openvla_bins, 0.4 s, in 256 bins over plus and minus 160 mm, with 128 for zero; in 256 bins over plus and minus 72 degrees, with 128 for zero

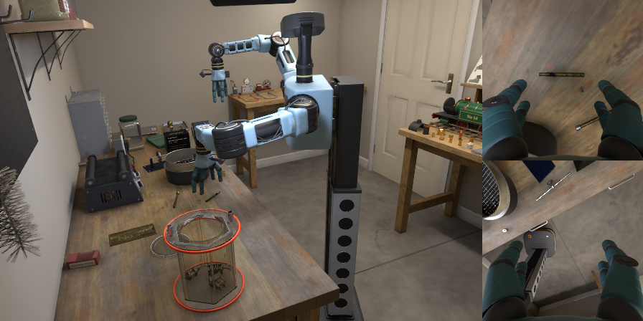R -101 -314 1688, 7 92 38, 10 -38 92, 112, tips 19 -66 131, 19 66 131, -19 66 131, -19 -66 131. L -131 92 1343, 6 92 38, -53 35 -77, 104, tips 19 60 131, 19 -60 131, -19 -60 131, -19 60 131. Base. Camera 642, -6 -92 -38

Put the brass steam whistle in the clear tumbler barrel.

128 128 128 128 128 128 255 128 128 128 128 128 128 128 128 128 128 128 128 130 140 133 128 129 129 235 128 128 128 128 128 128 128 128 128 128 128 128 128 128 128
